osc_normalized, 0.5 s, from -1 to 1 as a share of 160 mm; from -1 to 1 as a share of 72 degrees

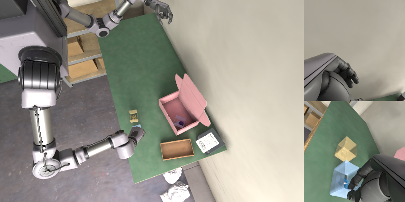R 285 -338 50, 22 0 -98, 39 92 9, 0, tips 15 41 124, 21 55 125, 5 43 74, -11 40 66, -27 37 60. L 600 188 391, 0 -81 -59, -100 1 0, 31, tips 15 -24 124, 23 -70 125, 5 -70 125, -11 -40 66, -27 -37 59. Base. Camera 332 -619 1057, 8 44 -90, 97 -25 -3

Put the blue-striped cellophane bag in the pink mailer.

[0.036, 0.008, 0.173, -0.001, -0.003, 0.000, 1.00, -0.001, 0.031, 0.004, -0.008, -0.031, -0.003, 0.000, 0.000, 0.000, 0.000, 0.000, 0.000, 0.000, 0.000, 0.000, 0.000, 0.000, 0.000, 0.000, 0.000, 0.000, 0.35, 0.000, 0.000, 0.000, 0.000, 0.000, 0.000, 0.000, 0.000, 0.000, 0.000, 0.000, 0.000, 0.000, 0.000, 0.000, 0.000, 0.000, 0.000]
